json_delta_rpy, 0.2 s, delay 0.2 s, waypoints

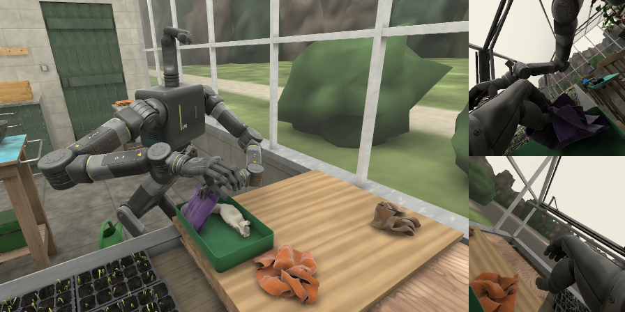R 478 -411 1029, 70 -1 -71, 71 -2 70, 50, tips 15 14 124, 21 79 125, 4 79 126, -12 80 122, -27 81 109. L 281 -260 899, -46 -71 -54, 29 46 -84, 1, tips 16 -33 125, 22 -50 126, 4 -48 127, -12 -47 122, -28 -90 109. Base. Camera 779 -998 1379, -41 84 -36, 90 43 -4

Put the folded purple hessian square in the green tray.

{"right": {"position": {"x": -0.7, "y": 0.7, "z": 0.7}, "rotation": {"roll": 0.0, "pitch": -0.1, "yaw": 0.0}, "thumb": {"thumb_x": 0.1, "thumb_y": -0.3, "thumb_z": -0.1}, "index": {"index_x": 0.0, "index_y": 0.1, "index_z": 0.0}, "ring": {"ring_x": 0.0, "ring_y": -0.8, "ring_z": 0.0}, "little": {"little_x": 0.1, "little_y": 0.2, "little_z": 0.0}}, "left": {"position": {"x": -1.6, "y": 0.1, "z": -18.1}, "rotation": {"roll": 0.1, "pitch": -0.2, "yaw": 0.0}, "grip": 0.00, "thumb": {"thumb_x": -0.1, "thumb_y": -14.3, "thumb_z": -4.4}, "index": {"index_x": -1.4, "index_y": 8.8, "index_z": -3.0}, "middle": {"middle_x": 0.6, "middle_y": 5.0, "middle_z": -2.8}, "ring": {"ring_x": 0.0, "ring_y": 0.1, "ring_z": -0.1}, "little": {"little_x": 0.4, "little_y": -0.2, "little_z": 0.1}}, "base": {"forward": 0.0, "left": 0.2, "turn_left": 0.0}}
